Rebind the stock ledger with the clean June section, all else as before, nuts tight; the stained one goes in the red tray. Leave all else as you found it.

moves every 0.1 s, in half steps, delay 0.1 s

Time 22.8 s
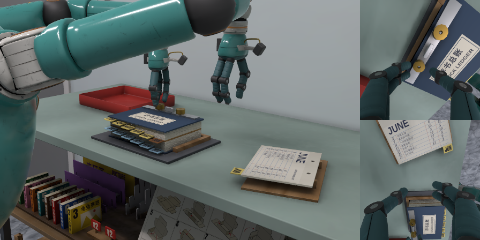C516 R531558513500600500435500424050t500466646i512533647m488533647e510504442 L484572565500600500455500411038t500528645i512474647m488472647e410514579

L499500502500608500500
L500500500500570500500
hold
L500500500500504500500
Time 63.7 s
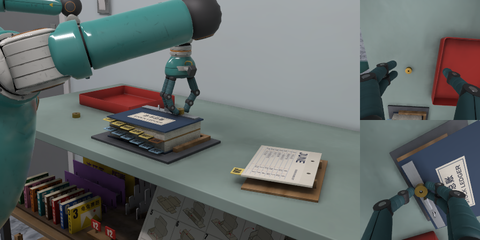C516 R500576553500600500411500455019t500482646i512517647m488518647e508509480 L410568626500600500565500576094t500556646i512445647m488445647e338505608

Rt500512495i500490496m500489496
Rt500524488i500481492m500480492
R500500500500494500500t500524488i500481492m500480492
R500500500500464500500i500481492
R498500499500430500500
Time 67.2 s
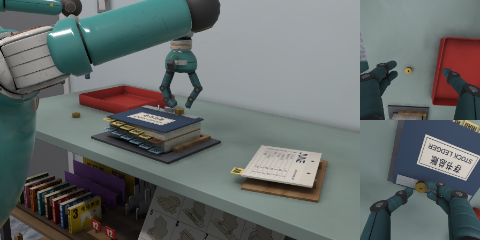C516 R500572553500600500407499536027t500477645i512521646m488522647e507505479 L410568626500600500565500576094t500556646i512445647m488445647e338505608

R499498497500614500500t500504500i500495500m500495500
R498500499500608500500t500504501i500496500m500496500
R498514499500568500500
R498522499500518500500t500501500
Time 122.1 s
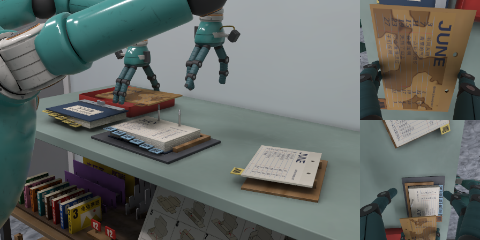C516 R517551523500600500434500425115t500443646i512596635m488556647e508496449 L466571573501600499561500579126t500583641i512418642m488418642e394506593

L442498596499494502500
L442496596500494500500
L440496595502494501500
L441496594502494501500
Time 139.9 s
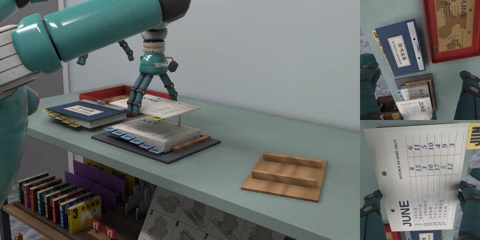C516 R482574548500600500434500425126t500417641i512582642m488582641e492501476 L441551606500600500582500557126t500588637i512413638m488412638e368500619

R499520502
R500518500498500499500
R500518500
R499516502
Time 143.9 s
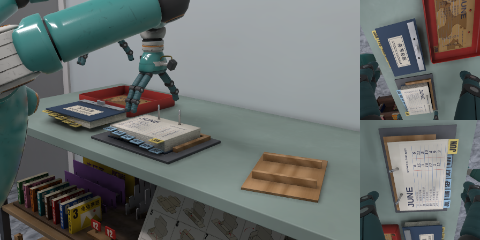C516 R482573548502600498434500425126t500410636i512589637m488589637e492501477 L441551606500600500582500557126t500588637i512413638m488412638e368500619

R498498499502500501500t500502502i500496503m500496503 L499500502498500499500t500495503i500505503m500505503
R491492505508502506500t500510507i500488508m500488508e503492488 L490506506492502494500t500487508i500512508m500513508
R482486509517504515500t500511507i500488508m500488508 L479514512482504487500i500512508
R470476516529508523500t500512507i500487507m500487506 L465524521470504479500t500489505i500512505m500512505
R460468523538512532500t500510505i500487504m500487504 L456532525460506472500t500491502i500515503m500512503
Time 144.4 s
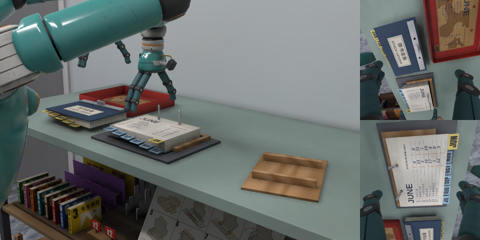C516 R479571550494600507433501426126t500419642i512579644m488579644e494501472 L439553607507599491583500555126t500577644i512423645m488423645e358503622

R457466524542512536500t500508503i500488502m500488502 L451536527458506468500i500513501m500511501
R460466523542512536500t500507501i500488500m500487500 L452534526460506467500i500511500m500513500
R469474518533508527500t500506500i500488500m500489500 L463526522468504473500t500496500i500510500m500511500
R479482512523506518500t500506500i500490500m500491500 L475516515477504482500t500491500i500503500m500504500
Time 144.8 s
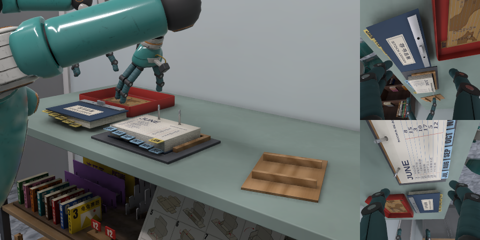C516 R470563556473589537426505433116t500430646i512563647m488562647e498506460 L429560612527589463585496552113t500569646i512439647m488439647e338509621

R488492505511504510500t500510500i500495500 L489508508488502492500t500490500i500504500m500504500
R496498503t500510500i500497500 Lt500492500i500499500m500501500
Rt500503500m500499500 L500500500t500501500i500503500m500504500
Rt500500501i500495500m500495500 Lt500501499i500502499m500502500
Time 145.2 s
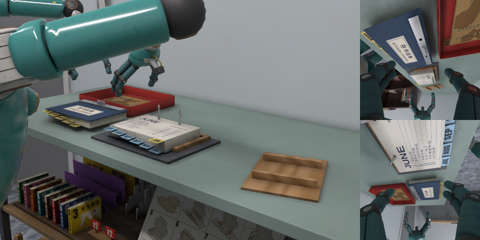C516 R467561557468584544424505435098t500441646i512556647m488556647e499507458 L427561613532584456585495552099t500559646i512443647m488443647e336509621

Rt500502500i500499500m500499500 Lt500499499i500499499m500501500
Rt500502500i500499500m500499500 Lt500495500i500501500m500503500 B500499506
Rt500507500i500497501m500497501 Lt500497500m500501500 B501497520
Rt500502499i500502500m500502500 Lt500497500i500504500m500502500 B502494538
Lt500499500i500501500m500499500 B503492553
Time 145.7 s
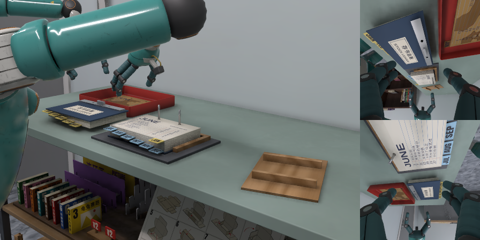C516 R465561560467584542427505432092t500444646i512553647m488553647e501507465 L423561615533584457583495555095t500557646i512445647m488446647e330509618

Li500499500 B504492559
B504492557
Lm500499500 B503493547
B501496530
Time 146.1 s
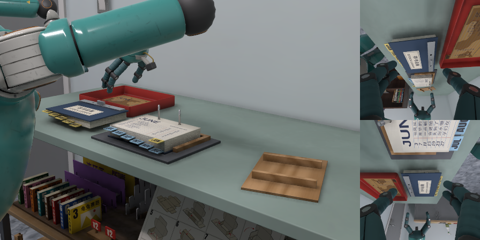C516 R455562573460584536439505421095t500444645i512555647m488555647e506507484 L404561620540584463573495568094t500556646i512445647m488445647e312509607

R501498498502500501500 B500499511
hold
hold
hold
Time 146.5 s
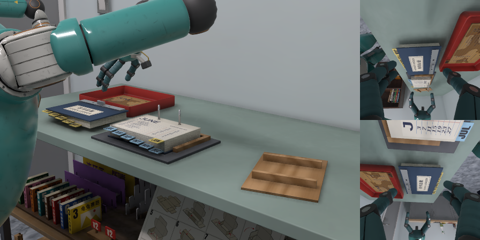C516 R452561575459584535442505419095t500444645i512555647m488555647e506507486 L400561620541584465571495571095t500556646i512445647m488445647e309509606

hold
hold
R500518500 L500516500
R499538502 L498536499
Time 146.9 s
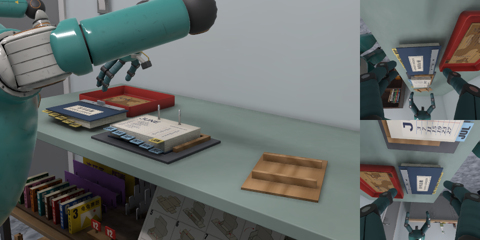C516 R452562575459584535442505419095t500444645i512555647m488555647e506508486 L400562620541584465571495571095t500556646i512445647m488445647e309510606

R499560502 L499558497
R499570502 L499568497
R499564502 L496562498
R499544502 L498544499
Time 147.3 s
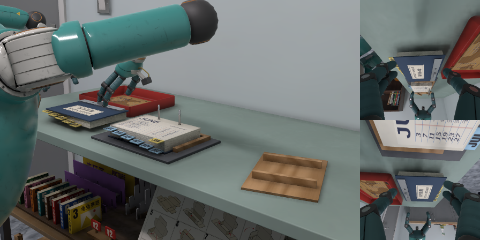C516 R452576575458584535442505419095t500444645i512555647m488555647e507514488 L399575620541584464571495571095t500556646i512445647m488445647e310513607

R502522501 L500522500
hold
R500500500
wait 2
Li500500501
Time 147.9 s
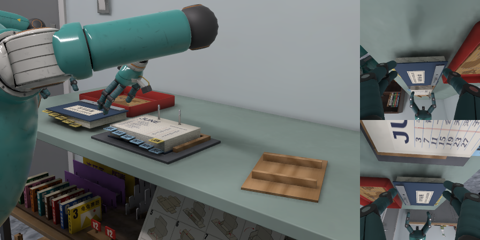C516 R452579575459584535442505419095t500444645i512555647m488555647e507516488 L399578620541584465571495571095t500556646i512444647m488445647e310513607

Li500494499
Li500494499
Li500494499
Li500494499
Li500494498
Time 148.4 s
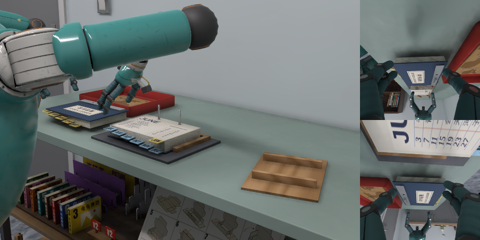C516 R452579575459584535442505419095t500444645i512555647m488555647e507516488 L399578620541584465571495571098t500556646i512438646m488445647e310513607

Li500494498
Li500494498
Li500494498
Li500494498
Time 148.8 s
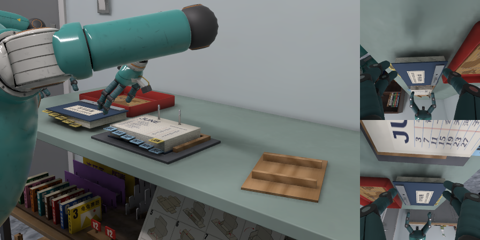C516 R452579575459584535442505419095t500444645i512555647m488555647e507516488 L399578620541584465571495571101t500556646i512431644m488445647e310513607

hold
Li500497499
Ri500503500 Li500497500
Li500498500
Ri500506499 Li500498500
Ri500506499 Li500497499
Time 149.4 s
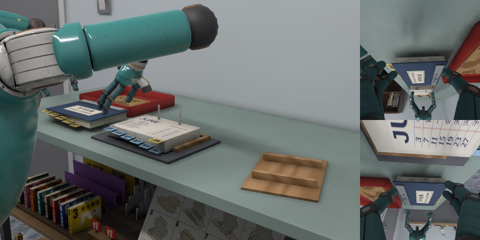C516 R452579575459584535442505419096t500444645i512558647m488555647e507516488 L399578620541584465571495571104t500556646i512425642m488445647e310513607

Ri500506499
Ri500506498 Li500497499
Ri500506498
Ri500506498
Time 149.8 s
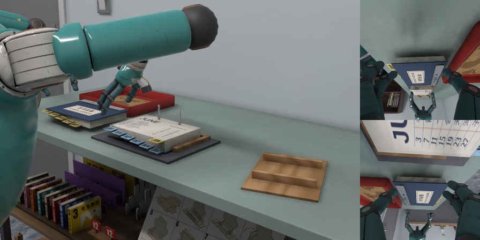C516 R452579575459584535442505419099t500444645i512565645m488555647e507516488 L399578620541584465571495571106t500556646i512422642m488445647e310513607

Ri500506498 Li500498500
Ri500506498
Li500498500
Ri500503499 Li500498499
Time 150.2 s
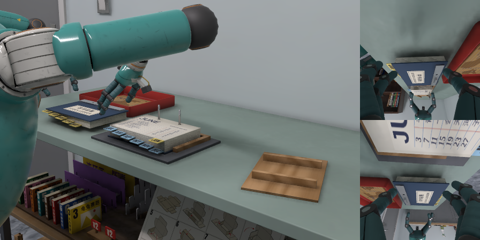C516 R452579575459584535442505419103t500444645i512572643m488555647e507516488 L399578620541584465571495571107t500556646i512419641m488445647e310513607

Ri500502500 Li500497499
R500502500i500502500 L500502500
R499512502i500502500 L501512498i500498499
R496526503500498500500i500502499 L502526496i500498499
R496540505i500502499 L504540495499498497500i500498499
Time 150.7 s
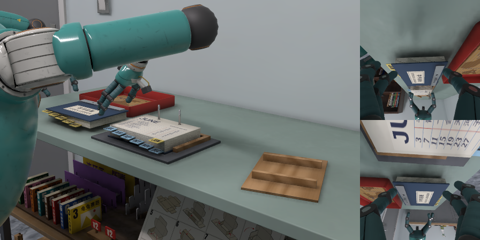C516 R452580575458584535442505419105t500444645i512575642m488555647e507517489 L400580619541584465571495571109t500556646i512416640m488445647e310514608

R496548505 L506550496
R494548504i500501500 L506550496
R495544506 L504544495i500499500
R496536505i500501500 L504534495
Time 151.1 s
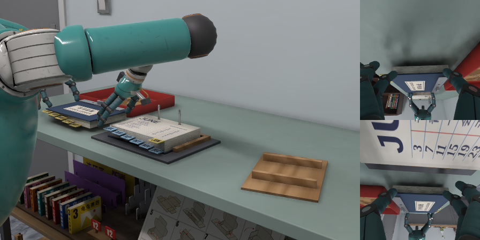C516 R451590576458584535442505418106t500444645i512577642m488555647e507522492 L401590619542583465570495571109t500556646i512414639m488445647e312518609

R496526503i500501500 L504526495i500499500
R497514501 L504514497i500498499
Ri500500501 L500506500i500498499
R501506498i500499501 Li500498499
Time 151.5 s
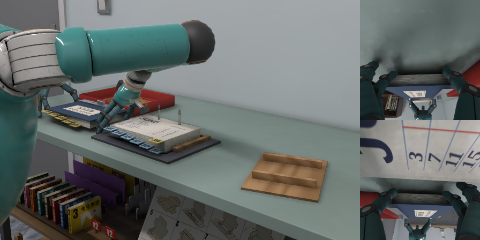C516 R450594577458584535442505419106t500444645i512579641m488555647e506524493 L402594618542583465570495571110t500556646i512413639m488445647e313519610

L500500500i500498499
Ri500499501 Li500498499
R501504498501498498500 Li500498499
Re500494500
Ri500501500 Li500498499
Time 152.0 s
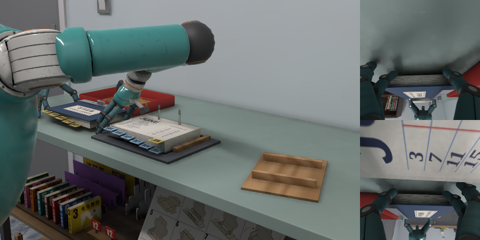C516 R450594577458584534442504418106t500443645i512579642m488555647e506524493 L401594618542583465570495571112t500556646i512410638m488445647e313519610

Ri500502499
Ri500503499 Li500498499
Ri500504498
R498506499i500504498 L506500496i500498499
R494506504i500505497 L511498492
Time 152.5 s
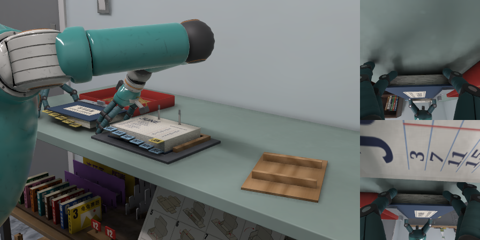C516 R450594578458584534442504418107t500443645i512581641m488555647e506524494 L402594618542583465570495571113t500556646i512407636m488445647e313519610

R493506505 L512498490i500498499
R493504505i500502499 L510500494i500498499e505496503
Ri500498502 Li500498499e505494503
Ri500498502 Lt500501500
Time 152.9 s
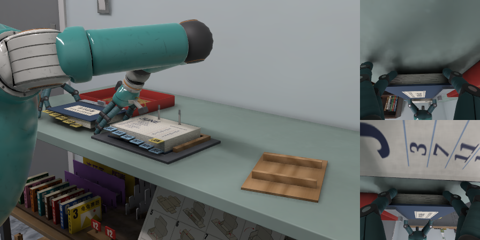C516 R449595578458584534442504419110t500444645i512585639m488556647e505524495 L403594617542584465570495572114t500556646i512404635m488444647e314518610

Lm500501500
hold
Ri500498502m500499500
hold
R492502503 L504498495
R489500504 L508498493
R488498505 L511496492
R486496506 L512494490
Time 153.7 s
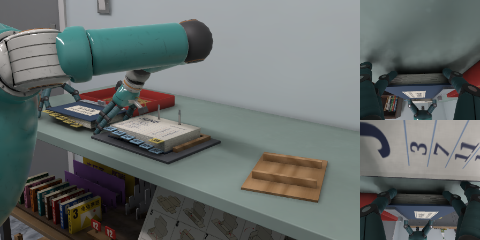C516 R449595578458584534442504419110t500443645i512585640m488555647e505524495 L403594617542584465569495572115t500556646i512404634m488444646e314518610

R485492508i500503498 L512490488
R484488510i500504498 L512486488
R484484510 L514484489
R482480509 L513484486
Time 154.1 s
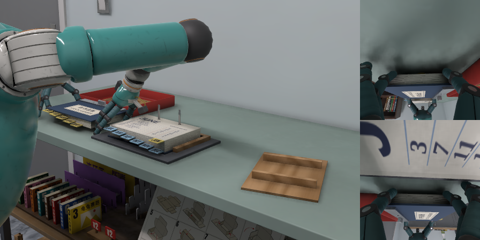C516 R449595579459585533442504419111t500444645i512588638m488556647e505523495 L403593617542584466569495572115t500556645i512404634m488444646e314518610

R483476507i500502499 L513484486
R485468508 L516476486
R488458505 L519464485
R492440503 L523444480
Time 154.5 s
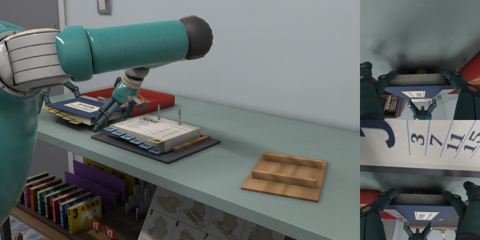C516 R449591578459585534442504419112t500444645i512590637m488556647e505521494 L404589616542584466569495572115t500556645i512404634m488443646e313516609

R497426496 L527432476
R508422488 L539428466
R521430475 L553434455
R539446461 L569452440
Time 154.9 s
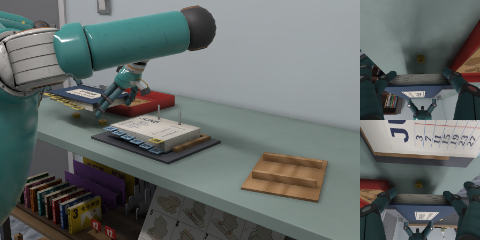C516 R453578575460585534442505419112t500444645i512590637m488556646e508514487 L408576613542584466569495572115t500555645i512404634m488443646e314513609

R552466448 L584470428e556494518
R563482439 L593486419e572496522
R567488435e515498414 L598492414499502497500
R568492433504498502500e509494413 L598496412
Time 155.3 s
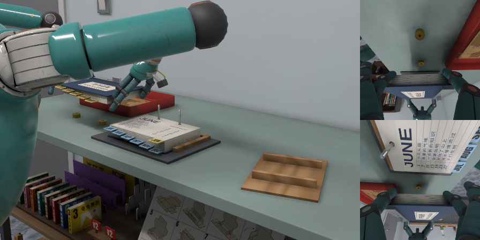C516 R468573562459585534441504419113t500443645i512590637m488556646e512514468 L423572600542584466570495572115t500555645i512404634m488443646e327512613

R568492433 L598492412
R568494433 L598496412
R570492434 L600494413
R566494437 L597496416
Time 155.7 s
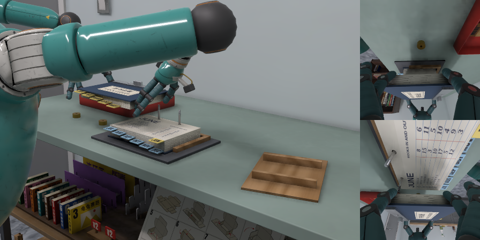C516 R486572546460585535441505420113t500443645i512590637m488556646e512513450 L441572585541584466570495571115t500555646i512404634m488443646e346512615

R560494440 L590494420
R548496452 L578496431
R534498463 L564498442
R519500478 L549500455
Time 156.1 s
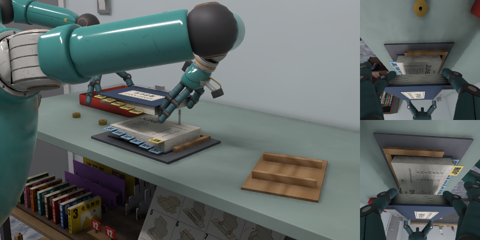C516 R502573533460585535441505420113t500443645i512590637m488556646e511514439 L456572571541584465570495571115t500555646i512404634m488442646e363512614

R508500488 L539498466
R496498498 L527496477
hold
hold
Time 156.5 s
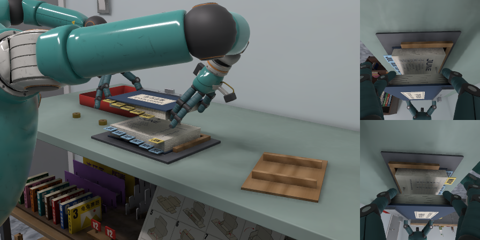C516 R506574529460585535441505420113t500443645i512590637m488556646e510514437 L461573567541584465570495571115t500555646i512404634m488442646e367513613

hold
R484494510503496504500
hold
hold
